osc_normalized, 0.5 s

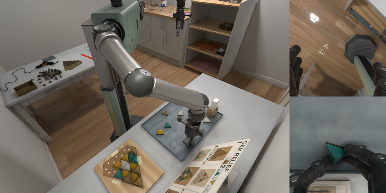R 539 -380 878, 0 0 -100, 46 89 0, 25, tips 0 -23 145, 23 21 146, 0 20 147, -23 103 129. L 367 423 1194, 0 0 -100, 0 -100 0, 126, tips 0 76 145, 23 -74 147, 0 -74 147, -23 -74 147. Base. Camera 465 -870 1653, -24 69 -68, 96 26 -7

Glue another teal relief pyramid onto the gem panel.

[0.000, -0.004, -0.005, 0.000, 0.000, 0.000, 0.77, 0.000, 0.020, 0.001, 0.000, -0.027, 0.001, 0.000, -0.033, -0.004, 0.000, 0.000, 0.000, 0.000, 0.000, 0.000, 0.000, 0.000, 0.000, -1.00, 0.000, 0.000, 0.000, 0.000, 0.000, 0.000, 0.000, 0.000, 0.000, 0.000, 0.000, 0.000, 0.000, 0.000, 0.000]
